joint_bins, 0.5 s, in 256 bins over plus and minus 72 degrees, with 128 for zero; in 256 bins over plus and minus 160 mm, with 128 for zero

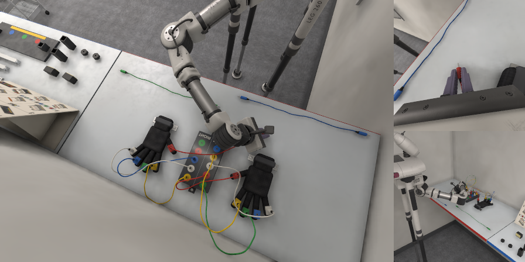R joints 41 74 -96 101 120 -78 98, 612 206 876, -53 50 -69, 69 73 -1, 10. Torso joints 675. Base. Camera 873 119 1534, -21 -21 -95, -50 86 -7

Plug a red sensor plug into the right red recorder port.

124 149 139 124 125 111 125 1 128 128 128 128
